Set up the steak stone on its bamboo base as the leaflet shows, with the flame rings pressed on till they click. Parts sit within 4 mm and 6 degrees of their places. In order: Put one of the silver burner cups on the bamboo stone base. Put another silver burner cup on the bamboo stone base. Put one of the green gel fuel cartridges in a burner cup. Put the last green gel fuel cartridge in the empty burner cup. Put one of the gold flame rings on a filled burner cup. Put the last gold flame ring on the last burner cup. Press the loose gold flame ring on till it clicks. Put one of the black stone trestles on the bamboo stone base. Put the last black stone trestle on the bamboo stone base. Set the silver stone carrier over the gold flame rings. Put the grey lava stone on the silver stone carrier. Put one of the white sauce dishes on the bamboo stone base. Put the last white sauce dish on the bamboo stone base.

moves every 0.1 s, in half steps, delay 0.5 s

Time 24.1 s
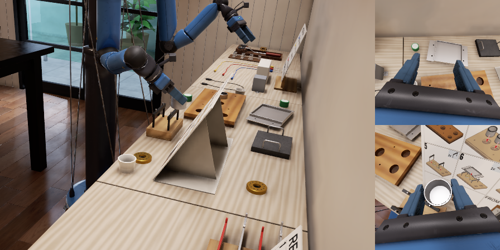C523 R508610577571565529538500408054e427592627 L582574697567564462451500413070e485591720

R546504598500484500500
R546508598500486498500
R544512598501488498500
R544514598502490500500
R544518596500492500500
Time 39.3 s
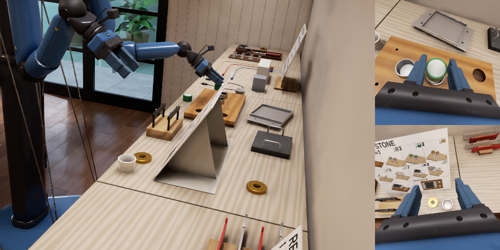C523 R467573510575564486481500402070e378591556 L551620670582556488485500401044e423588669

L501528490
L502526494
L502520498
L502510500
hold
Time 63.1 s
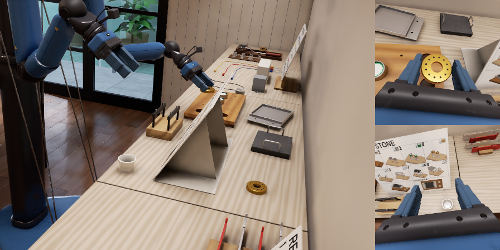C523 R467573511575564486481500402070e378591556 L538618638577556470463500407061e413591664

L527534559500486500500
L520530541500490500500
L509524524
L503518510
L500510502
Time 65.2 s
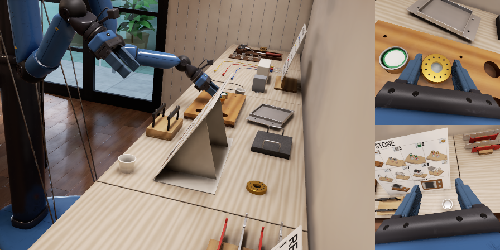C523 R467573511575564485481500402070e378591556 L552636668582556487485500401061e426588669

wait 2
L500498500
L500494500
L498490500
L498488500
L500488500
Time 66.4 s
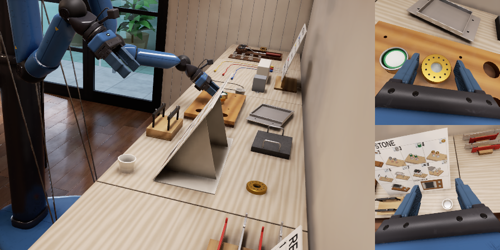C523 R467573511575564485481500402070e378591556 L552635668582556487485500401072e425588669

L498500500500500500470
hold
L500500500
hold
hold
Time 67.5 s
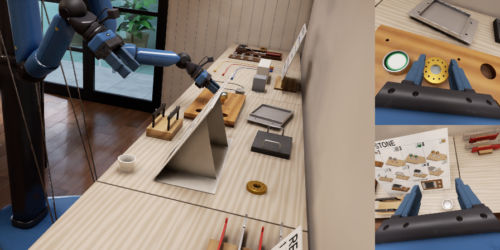C523 R467573511575564485481500402070e378591556 L552633668582556487485500401042e425588668

L498514500
L498518500
L498522500
L498528500
L498532500
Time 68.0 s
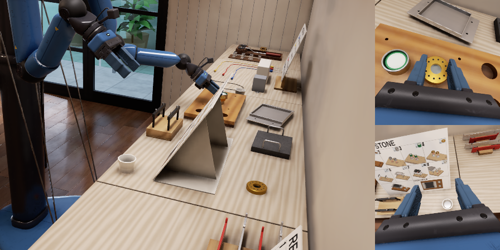C523 R467573511575564485481500402070e378591556 L552634668582555487485500401042e425588669

L496536500
L496538500
hold
hold
L496514500
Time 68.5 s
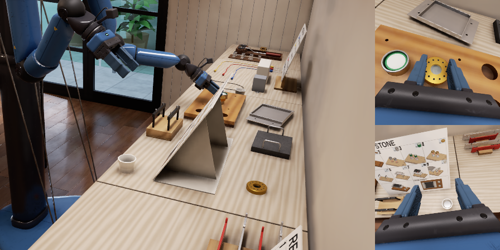C523 R466573511576564486481500402070e378591556 L552634668584553487485500401042e426587669

L494490500
L496468500
L494448498
L476438495500502504500
L462428494500504504500
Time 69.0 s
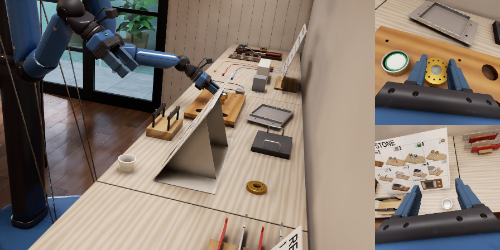C523 R466573511576564486481500402070e378591556 L552634668584553487485500401042e425588669

L450422493502506504500
L443420491502506504500
L439422491500506506500
L435426492500508508500
L433426492500508506500
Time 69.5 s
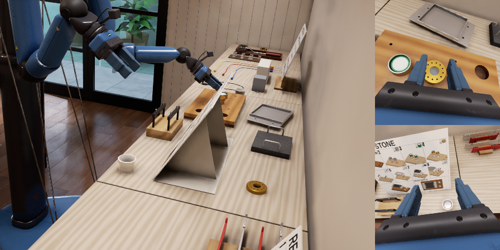C523 R467573511575564485481500402070e378591556 L547620668581557486483500401042e420589668

L431424490500508506500
L429424490500508506500
L429426490502508506500
L435434490502508508500
L441442491500508506500
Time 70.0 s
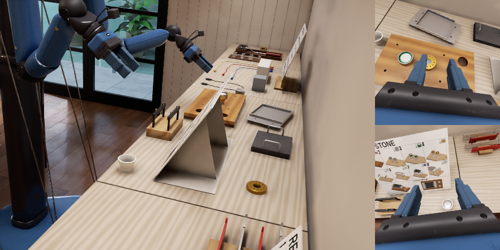C523 R467574511575564485481500402070e378591556 L530599665577561482477500403042e410591667

L454452495500508504500
L464462494500506504500
L476474495500504504500
L486484499
L494492500
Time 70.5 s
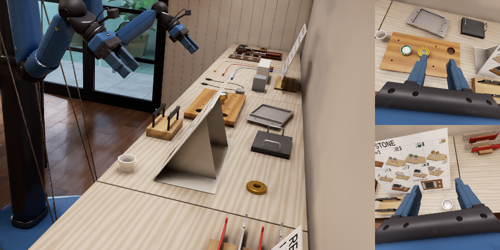C523 R467573511575564485481500402070e378591556 L513581663573565479471500404042e407591667

hold
hold
B500499500
B503497500
B509493500
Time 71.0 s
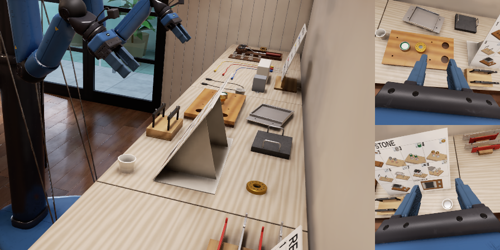C523 R467573511575564485481500402070e378591556 L506574662570567476468500405042e409591668

B516488500
B523484500
B528480499
B532477499
B534475499
B536474500
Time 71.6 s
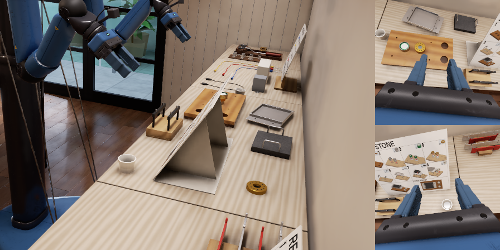C523 R468573509576564485481500402070e381591552 L507573660570567476468499405042e412591664

B536474500
L498500500 B535474499
B532476499
B529479500
B524483500
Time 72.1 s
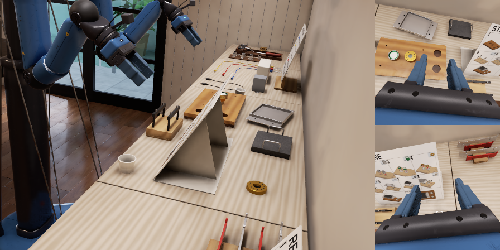C523 R482574492575564485481500402070e395591535 L521574643570567476467500405042e426591647

B519486499
B512491499
B505496500
hold
hold
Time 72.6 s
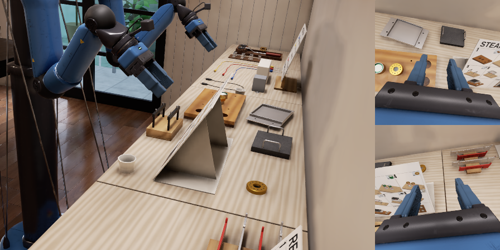C523 R497574473575564485481500402070e408591519 L536574623570567476467500405042e439591631

hold
hold
hold
hold
hold
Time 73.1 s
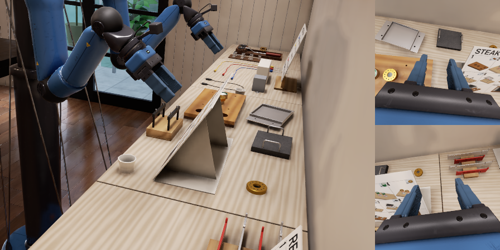C523 R499574470575564485481500402070e410591516 L538574621570567476467500406042e441591627

hold
hold
R504504500500498500500
R512512497500494500500
R522520495500490502500
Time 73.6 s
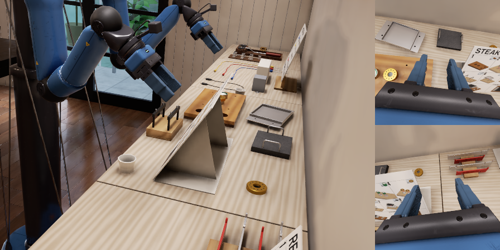C523 R499574470575564485481500402070e410591516 L538574621570567476467500406042e441591627

R532526492500484502517
R545530485500478504500
R555532479500474506500
R566534470500470504500
R574536463500466502500
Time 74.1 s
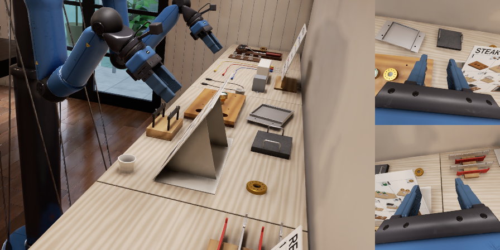C523 R501576470575565488485500401070e411591515 L538574621570567476467500406042e441591627

R576536465500464500500
R576534471500466498500
R573532487502468496500
R566532504502468494500
R557534520502470492500
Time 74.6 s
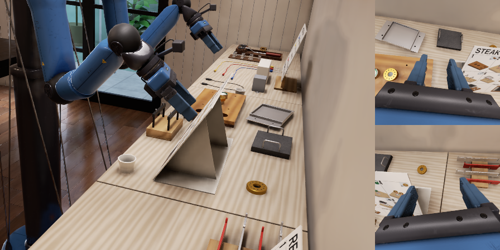C523 R515584464574567506508500400087e423587503 L538574621570567476467500406042e441591627

R552536533502474492500
R538536538502480496500
R526532532502484498500
R517524523502488498500
R509514513500494498500
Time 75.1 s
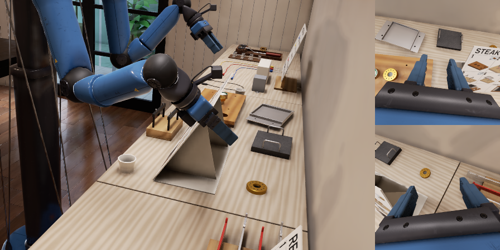C523 R535594461570565530539500408087e437580492 L538574621570567476467500406042e441591627

R502506506
hold
hold
R494502494
R487504487500504500500
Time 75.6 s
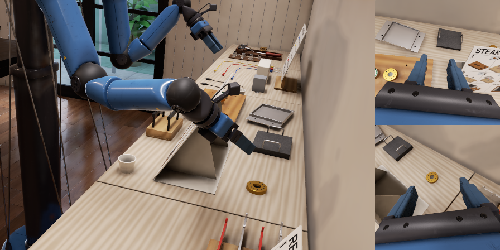C523 R544602468566562543554500416087e442577492 L538574621570567476467500406042e441591627

R479506477500508500500
R468510464500512500500
R457512449502516498500
R446516439502520498500
R438518430500524498500
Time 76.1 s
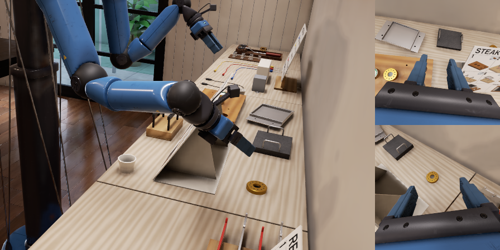C523 R542603467567562541552500415087e441578492 L538574621570567476467500406042e441591627

R433522424500526498500
R431522422502528498500
R431522422502528498500
R431522422500528500500
R431522420500528500500
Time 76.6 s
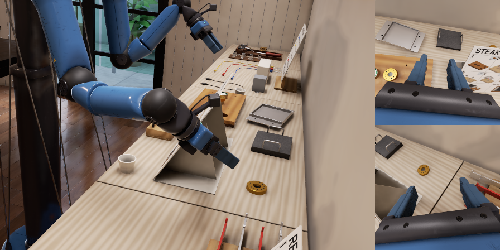C523 R530607453574560530538500408087e431582492 L538574621570567476467500406042e441591627

R431522420500528498500
R431522420500528498500
R429522422500530498500
R429522420498530498500
R429522420498528500500
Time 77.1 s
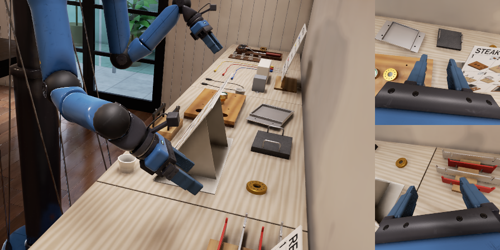C523 R511613431580559511513501401087e421585492 L538574621570567476467500406042e441591627

R429522422500526500500
R433520426500526498500
R440518434500524498500
R450514445498520500500
R461510458498514500500
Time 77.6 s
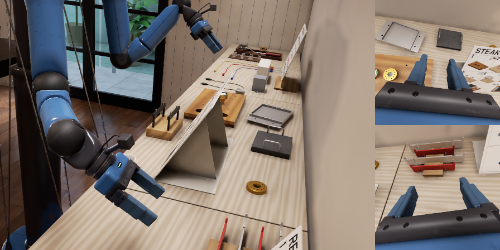C523 R492619409581557488486500401087e415585490 L538574621570567476467500406042e441591627

R474508474500510500500
R485504485500506500500
R494502492
hold
hold
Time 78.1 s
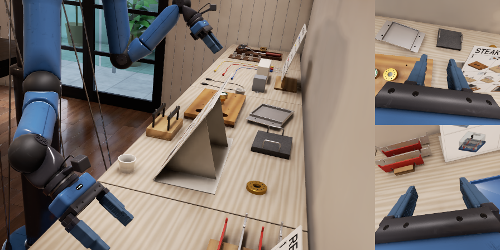C523 R477624392578556473467500406087e411584486 L538574621570567476467500406042e441591627

R500498500
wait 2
B499499502
B497497508
B494494518
B490490527
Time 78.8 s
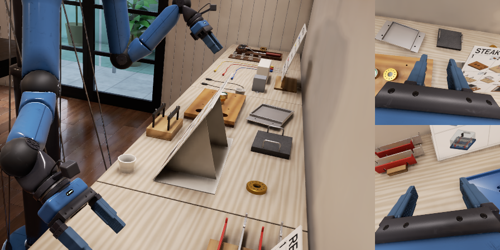C523 R475625390577556471464500407087e411584485 L538574621570567476467500406042e441591627

B486487535
B483484544
B481481552
B479477559
B477475565
